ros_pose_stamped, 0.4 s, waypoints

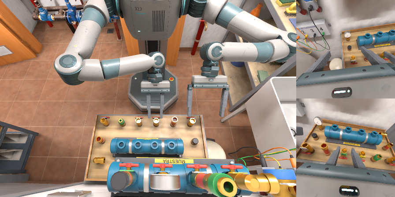R 599 42 110, 76 3 -65, 4 -100 1, 46. L 604 260 170, 74 2 -67, 3 -100 0, 128. Base. Camera 835 49 796, -43 -6 -90, -5 100 -4
right_pose: {position: {x: 0.5991, y: 0.0421, z: 0.1099}, orientation: {x: -0.908, y: -0.018, z: -0.418, w: 0.005}}
right_gripper: {position: 0.0460}
left_pose: {position: {x: 0.6036, y: 0.2602, z: 0.1701}, orientation: {x: -0.913, y: -0.016, z: -0.408, w: 0.006}}
left_gripper: {position: 0.1280}
base: {forward: 0.0000, left: 0.0000, turn_left: 0.000}

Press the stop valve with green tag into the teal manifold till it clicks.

right_pose: {position: {x: 0.6020, y: 0.0466, z: 0.0967}, orientation: {x: -0.909, y: -0.016, z: -0.417, w: 0.008}}
left_pose: {position: {x: 0.6032, y: 0.2588, z: 0.1702}, orientation: {x: -0.913, y: -0.016, z: -0.408, w: 0.006}}
base: {forward: 0.0006, left: 0.0002, turn_left: 0.000}
